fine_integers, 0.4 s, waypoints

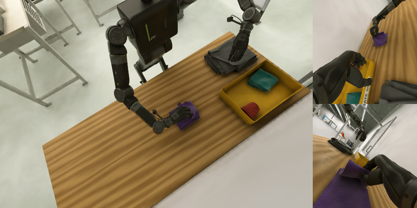R 460 -88 879, 2 68 -73, 2 73 68, 0, tips 15 42 123, 21 58 126, 4 56 126, -13 49 122, -28 51 109. L 371 326 1012, 11 -18 -98, -52 83 -21, 52, tips 15 -13 124, 21 -81 125, 4 -81 125, -13 -81 122, -28 -83 110. Base. Camera 711 -333 1786, -41 12 -91, 54 83 -14
45992,-8750,87867,414,29093,11484,0,1494,4221,12273,2077,5803,12625,400,5593,12608,-1299,4938,12199,-2758,5074,10912,37090,32611,101180,-8450,29510,-3150,5227,1458,-1329,12448,2069,-8058,12489,392,-8056,12512,-1251,-8081,12171,-2760,-8250,10957,0,0,0

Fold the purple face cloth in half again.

46015,-9194,87498,422,29098,11549,0,1797,6286,11373,1979,4100,11925,476,4879,12203,-1299,4837,12199,-2745,5165,10913,37114,32578,101179,-8556,29502,-3085,5185,1462,-1332,12449,2067,-8075,12490,394,-8060,12508,-1248,-8005,12174,-2756,-8266,10955,-69,-28,3
